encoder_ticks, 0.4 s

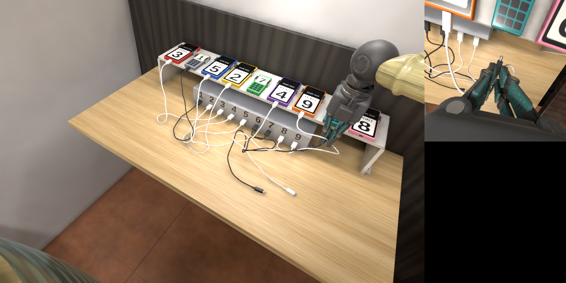R joints 123 69 53 109 99 81 -121, 671 -449 958, 0 0 -100, -39 -92 0, 9. Torso joints 613. Camera 145 -172 1427, 68 7 -73, 16 -98 6
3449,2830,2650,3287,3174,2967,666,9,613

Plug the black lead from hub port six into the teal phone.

3439,2809,2652,3251,3184,2959,647,5,613
